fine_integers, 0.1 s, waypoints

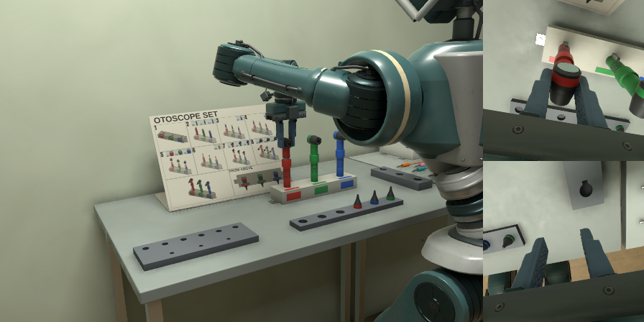R 337 -227 954, 0 -1 -100, 1 -100 1, 40. L 497 126 976, 2 0 -100, 1 -100 0, 27. Base. Camera -587 796 1248, 87 -42 -24, -44 -89 -5
33660,-22732,95411,31355,85,25,3987,49674,12557,97612,-31380,-94,-316,2728,0,0,0

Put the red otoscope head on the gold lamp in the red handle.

33721,-22717,95364,31329,-75,15,3987,49649,12580,96931,-31472,-181,-86,107,-4,-2,-1
